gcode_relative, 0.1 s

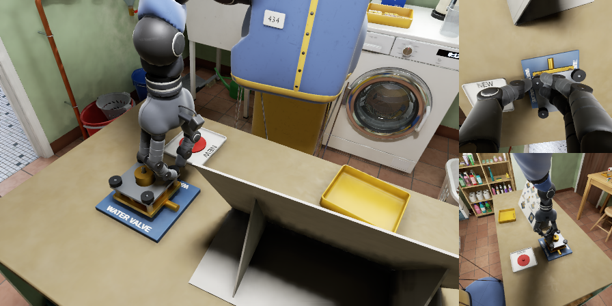R 684 -110 99, 0 0 -100, 93 -36 0, 14, tips 0 -18 176, 15 18 178, -15 18 178. Camera 1090 161 552, -71 -25 -66, -36 93 3

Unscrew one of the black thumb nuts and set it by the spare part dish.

G91 G1 X-0.4 Y-0.1 Z1.5 A0.0 B-0.1 C-1.6 S17.9
M100 (thumb) 0.0 -2.0 0.2
M100 (index) 0.0 2.4 0.3
M100 (middle) 0.0 2.3 0.2
